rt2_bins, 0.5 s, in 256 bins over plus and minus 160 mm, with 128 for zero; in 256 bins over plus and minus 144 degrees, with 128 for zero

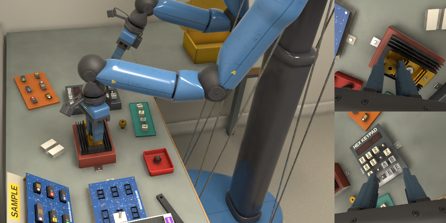R 392 -250 149, 45 -4 -89, -40 -90 -16, 47. L 516 66 100, 0 0 -100, 32 -95 0, 24. Base. Camera 633 949 895, -28 -73 -62, -95 29 8

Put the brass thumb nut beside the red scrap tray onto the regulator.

0 128 128 128 128 128 128 128 128 128 128 128 128 128 149 128 128 128
